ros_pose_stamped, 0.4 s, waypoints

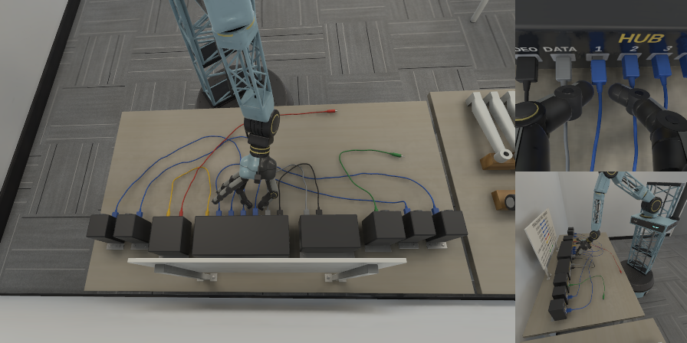R 726 -306 50, 49 -46 -74, -62 -78 7, 15, tips 0 -20 176, 30 125 156, 0 18 178, -30 124 157. Base. Camera 992 -383 976, -36 14 -92, 53 85 -7
pose: {position: {x: 0.7256, y: -0.3056, z: 0.0497}, orientation: {x: 0.886, y: -0.292, z: 0.328, w: 0.149}}
gripper: {position: 0.0153}
thumb: {thumb_x: 0.0000, thumb_y: -0.0205, thumb_z: 0.1759}
index: {index_x: 0.0303, index_y: 0.1251, index_z: 0.1563}
middle: {middle_x: 0.0000, middle_y: 0.0182, middle_z: 0.1780}
ring: {ring_x: -0.0303, ring_y: 0.1244, ring_z: 0.1570}
base: {forward: 0.0000, left: 0.0000, turn_left: 0.000}

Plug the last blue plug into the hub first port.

pose: {position: {x: 0.7256, y: -0.3055, z: 0.0496}, orientation: {x: 0.886, y: -0.292, z: 0.328, w: 0.149}}
gripper: {position: 0.0048}
thumb: {thumb_x: 0.0000, thumb_y: -0.0155, thumb_z: 0.1759}
index: {index_x: 0.0303, index_y: 0.1247, index_z: 0.1563}
middle: {middle_x: 0.0000, middle_y: 0.0132, middle_z: 0.1780}
ring: {ring_x: -0.0303, ring_y: 0.1241, ring_z: 0.1569}
